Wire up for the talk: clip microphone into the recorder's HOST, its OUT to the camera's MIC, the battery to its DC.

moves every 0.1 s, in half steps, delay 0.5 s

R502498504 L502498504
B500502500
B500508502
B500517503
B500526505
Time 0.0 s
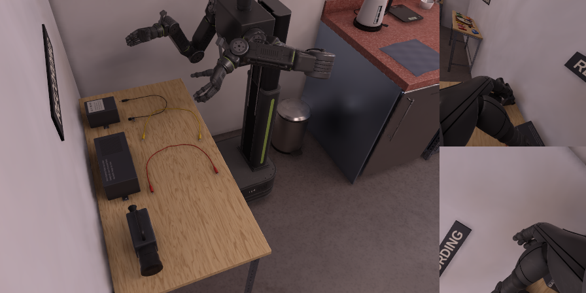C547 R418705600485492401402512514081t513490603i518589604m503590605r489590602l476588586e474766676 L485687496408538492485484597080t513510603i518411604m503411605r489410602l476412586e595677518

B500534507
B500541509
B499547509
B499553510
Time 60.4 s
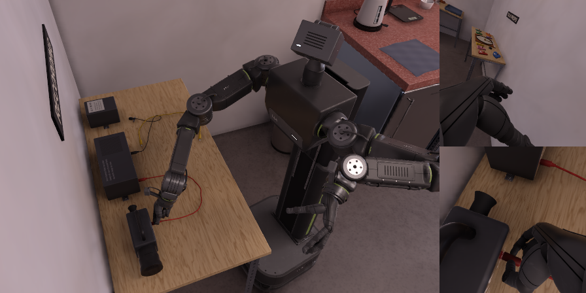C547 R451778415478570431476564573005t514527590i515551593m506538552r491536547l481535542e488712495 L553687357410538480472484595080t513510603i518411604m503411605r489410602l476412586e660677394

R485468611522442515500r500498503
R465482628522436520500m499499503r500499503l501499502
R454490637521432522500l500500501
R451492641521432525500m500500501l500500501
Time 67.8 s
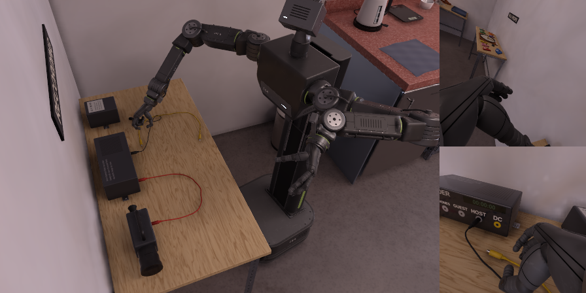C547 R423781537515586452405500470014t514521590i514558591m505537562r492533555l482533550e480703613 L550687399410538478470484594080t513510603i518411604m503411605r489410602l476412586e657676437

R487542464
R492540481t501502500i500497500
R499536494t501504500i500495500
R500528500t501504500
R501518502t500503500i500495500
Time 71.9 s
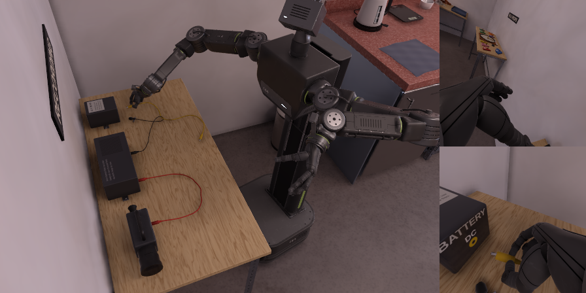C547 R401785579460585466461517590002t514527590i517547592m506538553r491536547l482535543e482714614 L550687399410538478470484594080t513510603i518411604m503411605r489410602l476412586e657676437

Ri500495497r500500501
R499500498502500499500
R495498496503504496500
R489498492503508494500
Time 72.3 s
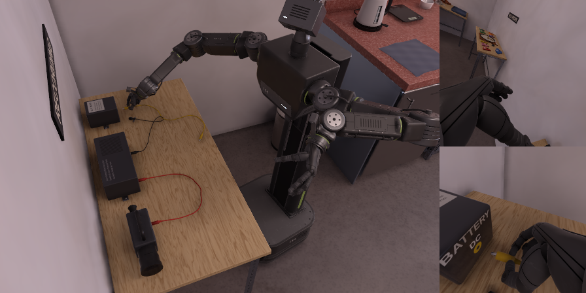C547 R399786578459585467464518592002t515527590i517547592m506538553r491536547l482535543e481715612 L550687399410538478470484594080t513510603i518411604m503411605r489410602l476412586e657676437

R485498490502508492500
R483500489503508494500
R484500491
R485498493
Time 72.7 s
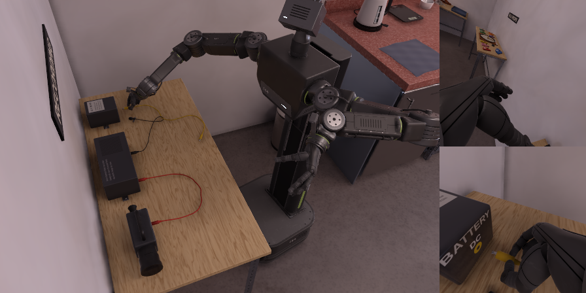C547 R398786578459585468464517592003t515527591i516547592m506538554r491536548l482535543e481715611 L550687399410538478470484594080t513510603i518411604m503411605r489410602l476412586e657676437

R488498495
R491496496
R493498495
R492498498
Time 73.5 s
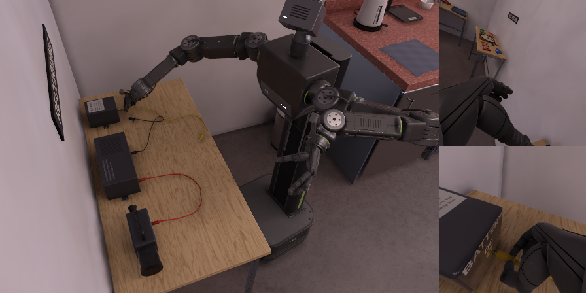C547 R394786575461588472470517594003t515527591i515547592m506538554r491536548l482535543e478717603 L550687399410538478470484594080t513510603i518411604m503411605r489410602l476412586e657676437

Rt502508496i502492495
Rt502509496i502491495
Rt502510496i502490494
hold
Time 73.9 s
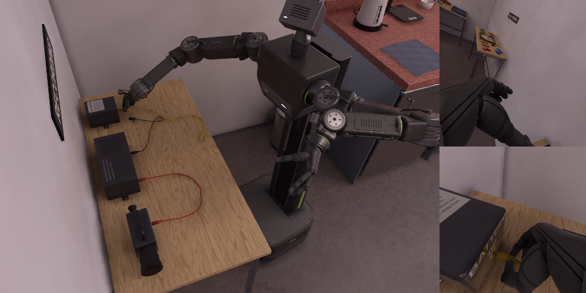C547 R393786575461588472470517594003t514527590i515547592m506538554r491536548l482535543e477717602 L551687399410538478470484594080t513510603i518411604m503411605r489410602l476412586e657676437

hold
hold
R498498496t503516491i502484489
R495498496t504524484i504478481m500500501
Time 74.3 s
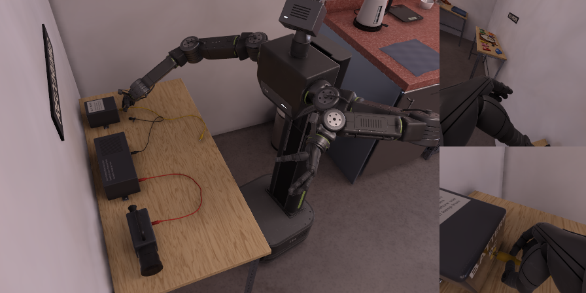C547 R393786575461588472470517594002t514527590i517547592m506538553r491536547l482535543e477717602 L550687399410538478470484594080t513510603i518411604m503411605r489410602l476412586e657676437

R492498493t505525483i505477480
R492498493i506476479m499500500
R489498492m500500499
R486498492
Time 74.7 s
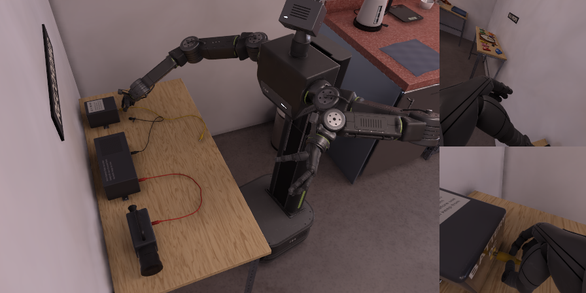C547 R393786575461588472470517594002t514528590i517547592m506538553r491536547l482535543e477717602 L550687399410538478470484594080t513510603i518411604m503411605r489410602l476412586e657676437

R485498490
R484500488
R483500486
hold
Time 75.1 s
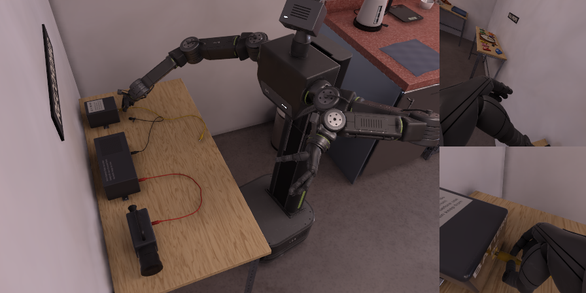C547 R392786575461588472470517594001t513529590i515547593m505538553r491536547l482535543e477717600 L551687399410538478470484594080t513510603i518411604m503411605r489410602l476412586e657676437

hold
hold
hold
hold
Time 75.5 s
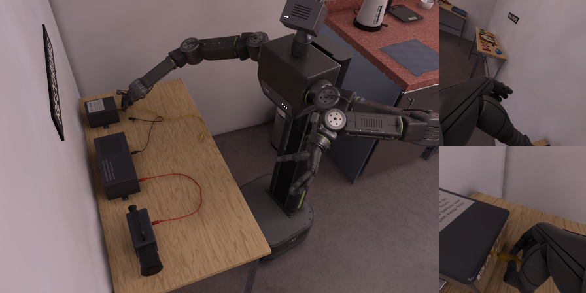C547 R391785574461588472470517594001t512529590i515548593m506538553r491536547l482535543e476718598 L551687400410538478471484594080t513510603i518411604m503411605r489410602l476412586e657676437

R494500494
R498500496
R502500499
R505500502
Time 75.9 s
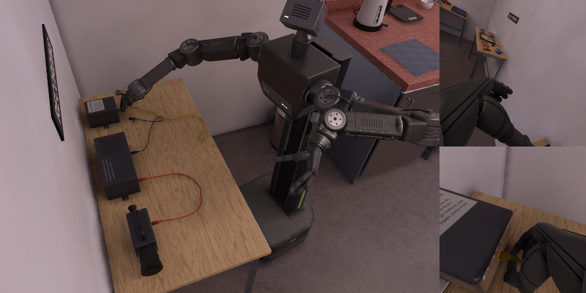C547 R390786574461588472470517594001t512529590i515548593m506538553r491536547l482535543e476718597 L551687400410538478471484594080t513510603i518411604m503411605r489410602l476412586e657676437

R505498502
R505498502
R504498500
hold
Rt504521486i505478482r500501499l500500499
Rt503517490i504482487m500501499
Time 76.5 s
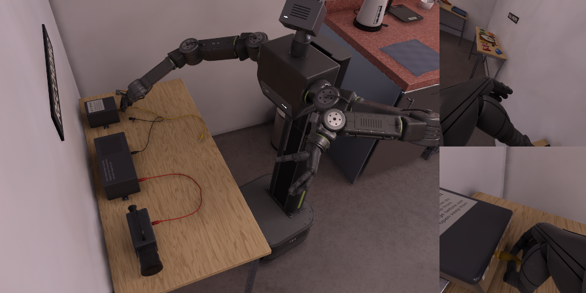C547 R390786574461588472470517594001t513529590i515548593m506538553r491536547l482535543e477718599 L550687399410538478470484594080t513510603i518411604m503411605r489410602l476412586e657676437

Rt501509495i502490494m500500499
R500498500t500501500i500499500m500499500r500499501l500500501
R499498498t500499500i500501500m500499501
Rt500498500i500502500
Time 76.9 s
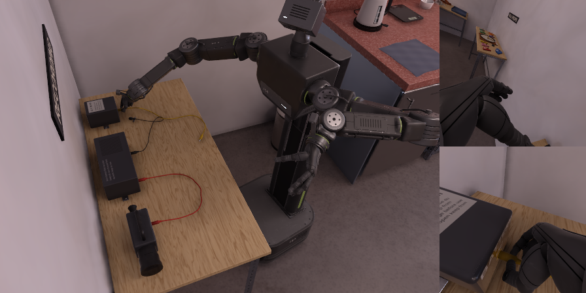C547 R391786574461588472470517594001t514529590i515547593m506538552r491536547l481535542e477717600 L550687399410538478470484594080t513510603i518411604m503411605r489410602l476412586e657676437

R503494501i500502500
R506482506t500497500i499502500
R515466510500498500500t500493500i499509499m500500503r500500501l501499502
R529452516m500500505r500500503
R547444524500492500500t501496500m500500505r500499503l501498504
R570442532503484501500t501499500i500501499m500500505r500497504l500500503
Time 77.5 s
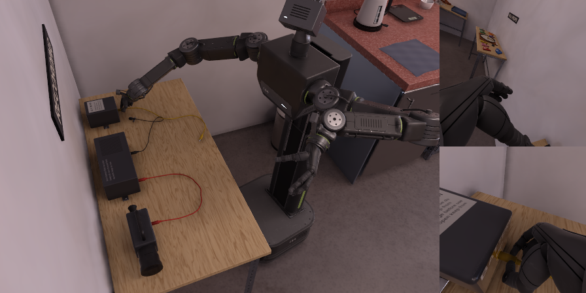C547 R391785574461588472470517594004t513527590i515550593m506537553r491535548l481535543e477717599 L551687399410538478470484594080t513510603i518411604m503411605r489410602l476412586e657676437

R592452543504474503500m500500504r500498503l500500503
R614468554505464504500m500500504r500499503l500500502
R630484563505458504500
R642494568505456504500l500500501
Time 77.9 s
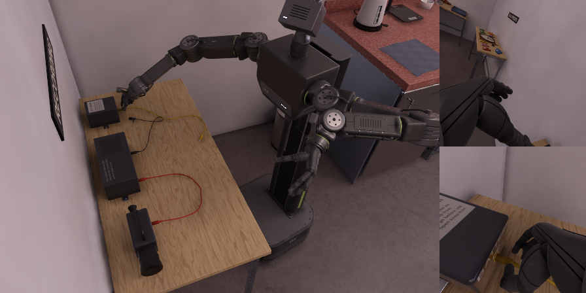C547 R393781575461588471469517594014t513521590i514558592m506537557r491535550l482534545e478714607 L550687399410538478470484594080t513510603i518411604m503411605r489410602l476412586e657676437

R650500571505458504500r500501501
R654502573505460504500
R653502571505464504500r500501501e619436585
R644500567503470505500
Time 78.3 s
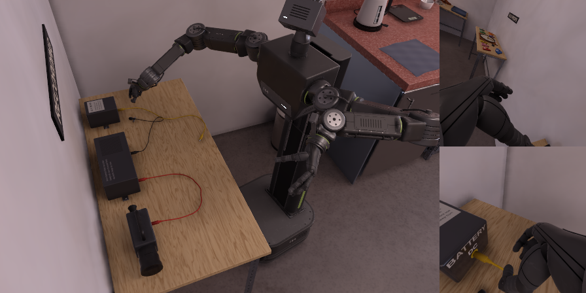C547 R407773582464588468455514588014t514521590i514558591m506537562r492533554l482533549e489707626 L550687399410538478471484594080t513510603i518411604m503411605r489410602l476412586e657676437

R633500564503476505500e624458560
R609500554502480504500e633504552 Le500500500
R589502542502484504500e639544545 Le500500500
R571504530501486502500e636568533
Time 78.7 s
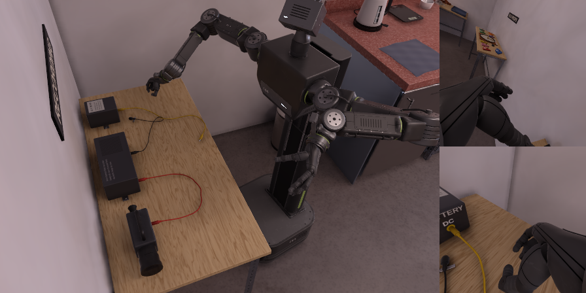C547 R434773595469588463434509575014t514521590i514558591m506537563r492534555l482534549e507697643 L550687400410538478470484594080t513510603i518411604m503411605r489410602l476412586e657676437

R564506525500488500500e624566519
R562506525498488501500e619548510
R577504533499484503500e635530501
R595502544500478504500e647508490
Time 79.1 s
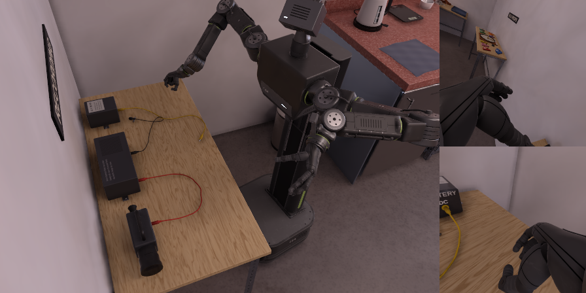C547 R451773603471587461426505567014t514521590i514558591m506537563r492534555l482534549e527695652 L550687399410538478470484594080t513510603i518411604m503411605r489410602l476412586e657676437

R604500548501476506500e648484483
R601500547501476506500e629466477
R589500542503478505500e603460476
R572502536502482504500e572456481
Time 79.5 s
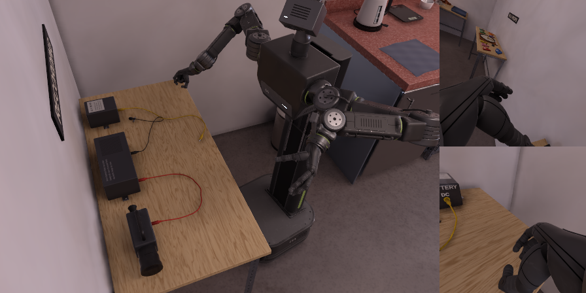C547 R461774608473587459422504562014t514521590i514558591m506537563r492534555l482534549e547704654 L551687400410538478470484594080t513510603i518411604m503411605r489410602l476412586e657677437

R546502525501486502500e541466487
R524502514
hold
hold
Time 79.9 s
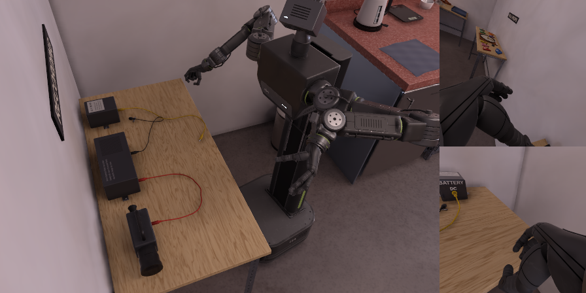C547 R479774616476587456414501550014t514521590i514558591m506537563r492534555l482534549e570700651 L551687400410538478470484594080t513510603i518411604m503411605r489410602l476412586e657676437

hold
hold
hold
B500502501
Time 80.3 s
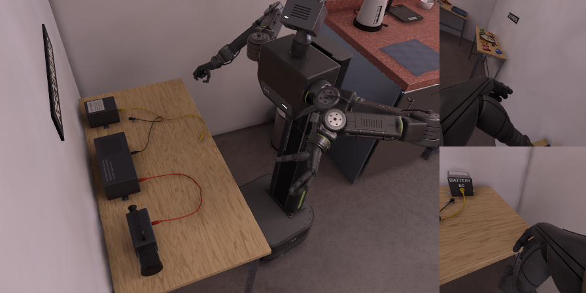C547 R485774619477587456411500545014t514521590i514558591m506537563r492534555l482534549e575696649 L551687400410538478470484594080t513510603i518411604m503411605r489410602l476412586e657676437

B502510504
B504522509
R502496495 B506535514
B508546518
B509555521
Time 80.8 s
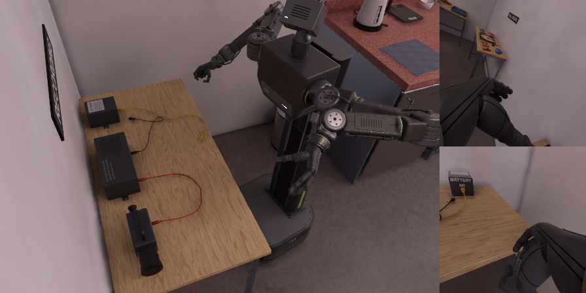C547 R485774618478587455411500545014t514521590i514558591m506537563r492534555l482534549e575696649 L551687399410538478470484594080t513510603i518411604m503411605r489410602l476412586e657676437

B510560524
B510562525
B510561525
B510559523
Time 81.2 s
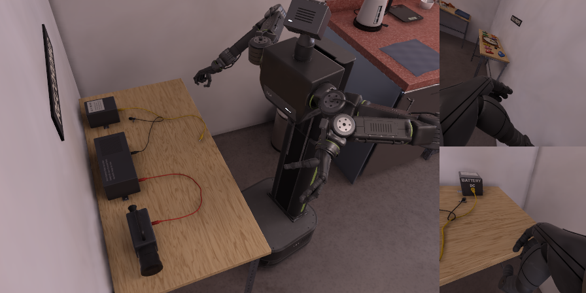C547 R487774603479586454409500542014t514521590i514558591m506537563r492534555l482534549e576696636 L561687387411538475467484593080t513510603i518411604m503411605r489410602l476412586e666676427

B509553521
B507544518
B505534514
B504522509
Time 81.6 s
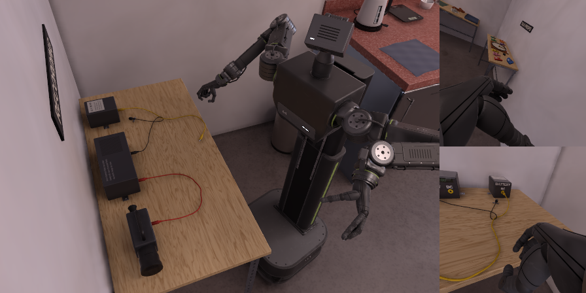C547 R495774567483587453406500534014t514521590i514558591m506537563r492534555l482534549e579696612 L585687357413538468460484590080t513510603i518411604m503411605r489410602l476412586e684676409

hold
hold
hold
hold
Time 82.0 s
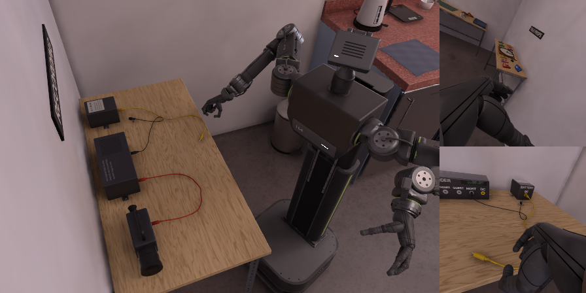C547 R500774547485587453405500530014t514521590i514558591m506537563r492534555l482534549e583696593 L600687341415538464456483588080t513510603i518411604m503411605r489410602l476412586e698676396

hold
hold
hold
hold
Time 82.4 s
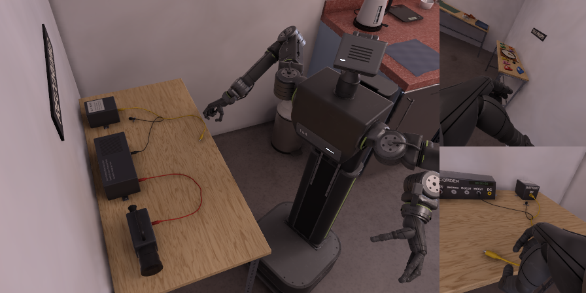C547 R500774546485587452404500529014t514521590i514558591m506537563r492534555l482534549e584696591 L601687341415538464455484588080t513510603i518411604m503411605r489410602l476412586e700677394

hold
hold
hold
hold
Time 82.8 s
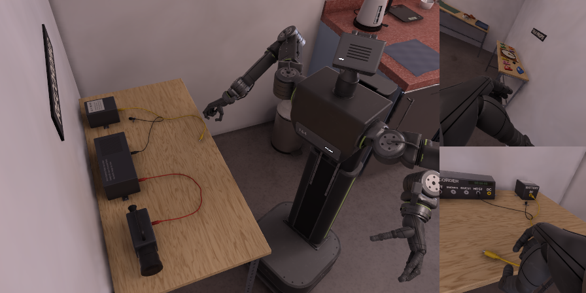C547 R501774545485587452404500529014t514521590i514558591m506537563r492534555l482534549e584696591 L602687340415538464455484588080t513510603i518411604m503411605r489410602l476412586e700676395

R482518485
R464536472
R449550462
R446554459
R449552462
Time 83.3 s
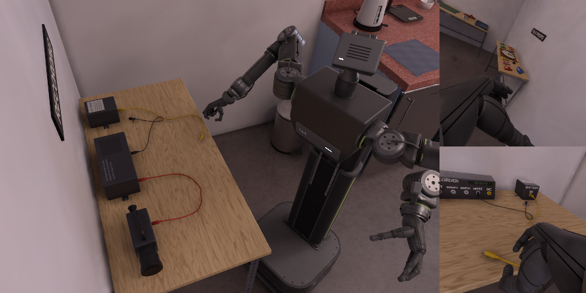C547 R501774546485587452404500529014t514521590i514558591m506537563r492534555l482534549e584696591 L602687340415538464455484588080t513510603i518411604m503411605r489410602l476412586e700676395

R457550467
R471548477
R483546486t500503500i500498500l501499501
R492540493t500505500i500495500
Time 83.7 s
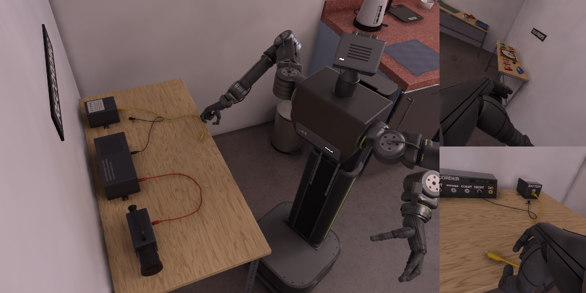C547 R494781541485586452404500529014t514521590i514558591m506537563r492534555l482534549e577706591 L602687340415538464455484588080t513510603i518411604m503411605r489410602l476412586e700676395

R496532497
R499520498i500495500
Rt500502500i500495500
Ri500495500
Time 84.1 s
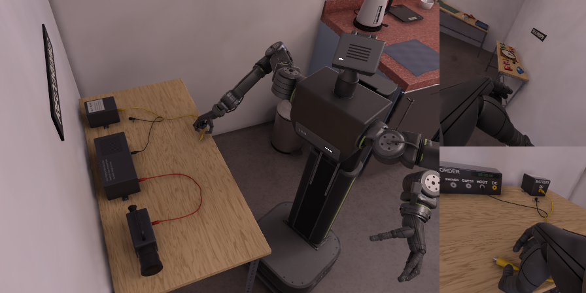C547 R489788536485587452404500529014t514521590i514558591m506537563r492534555l482534549e572718589 L602687340415538464455484588080t513510603i518411604m503411605r489410602l476412586e700676395

Rt500502500i500495500
Rt500503500i500495500
Rt500500499i500499499
Rt501503498i501496497m500500498r500500499l500500499
